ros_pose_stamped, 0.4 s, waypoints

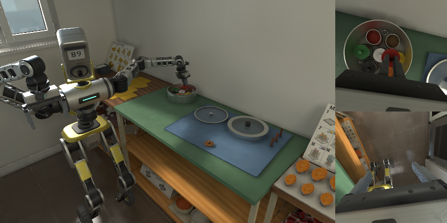R 386 -254 1202, 0 0 -100, 0 -100 0, 110. L 46 775 945, 0 31 -95, 100 0 0, 12. Base. Camera 1252 -377 1641, -68 54 -49, 64 77 -4
right_pose: {position: {x: 0.3859, y: -0.2539, z: 1.2021}, orientation: {x: -1.000, y: 0.000, z: 0.000, w: 0.001}}
right_gripper: {position: 0.1100}
left_pose: {position: {x: 0.0459, y: 0.7747, z: 0.9454}, orientation: {x: -0.697, y: -0.700, z: -0.111, w: 0.109}}
left_gripper: {position: 0.0122}
base: {forward: 0.0000, left: 0.0000, turn_left: 0.000}

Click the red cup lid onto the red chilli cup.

left_pose: {position: {x: -0.0175, y: 0.8216, z: 0.9385}, orientation: {x: -0.697, y: -0.699, z: -0.112, w: 0.111}}
left_gripper: {position: 0.0075}
